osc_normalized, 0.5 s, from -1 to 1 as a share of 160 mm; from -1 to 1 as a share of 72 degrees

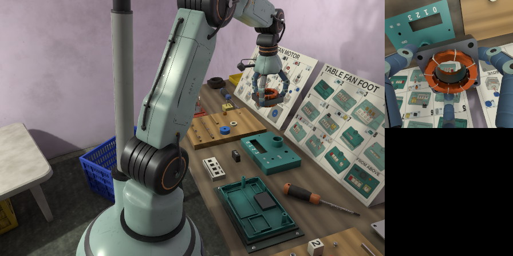R 410 283 194, 1 -1 -100, 71 70 0, 90, tips 0 -58 147, 44 26 147, -44 25 146. Base. Camera -76 -557 633, 20 84 -50, 95 -29 -9

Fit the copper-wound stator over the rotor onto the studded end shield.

[0.000, 0.000, 0.000, 0.000, 0.000, 0.000, -0.06, 0.000, 0.000, 0.000, 0.000, 0.000, 0.000, 0.000, 0.000, 0.000, -0.042, 0.087, 0.000]
